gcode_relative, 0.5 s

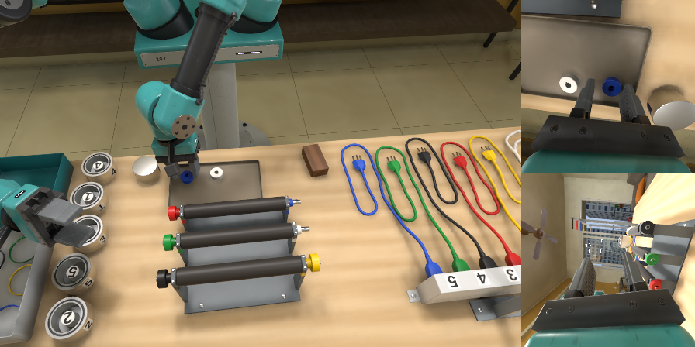R 822 -244 211, 43 90 11, 26 0 -97, 44. L 610 -88 44, 21 11 -97, -14 -98 -15, 41. Camera 1096 18 714, -56 9 -83, 14 99 2

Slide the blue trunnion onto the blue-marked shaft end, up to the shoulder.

T2 G91 G1 X2.3 Y0.8 Z11.8 A2.7 B-18.5 C0.0 S49.0
